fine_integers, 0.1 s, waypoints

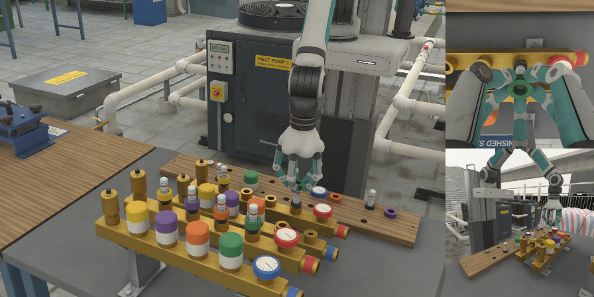R 635 103 156, 0 0 -100, 81 59 0, 27, tips 0 -21 146, 20 -7 146, 13 18 146, -12 18 146, -20 -7 146. Base. Camera 1520 390 712, -78 -43 -45, -49 87 0
63500,10347,15615,14181,28032,35,2658,0,-2059,14598,2034,-650,14616,1278,1769,14639,-1222,1763,14638,-2013,-694,14624,0,0,0

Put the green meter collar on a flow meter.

63525,10321,11775,14181,28033,27,1197,0,-1355,14245,1100,-300,14172,730,916,14191,-718,1005,14235,-1101,-397,14196,-38,56,1
